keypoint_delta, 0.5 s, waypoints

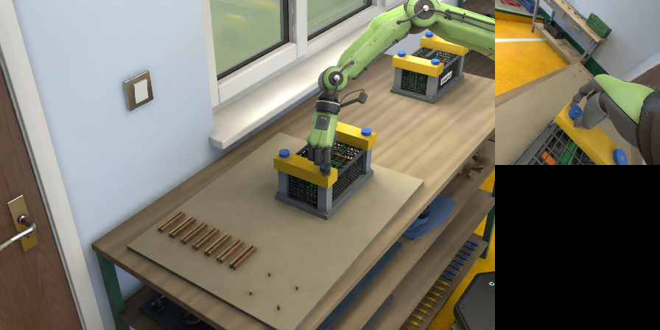R 153 867 1286, 0 100 0, -39 0 -92, 7, tips 5 30 125, 26 62 126, 6 43 70, -10 41 62. Base. Camera 1037, -3 55 83, 100 6 0

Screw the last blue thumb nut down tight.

R500500500497500493503500507t514504498i490497498m500500500r500500500 B500500500
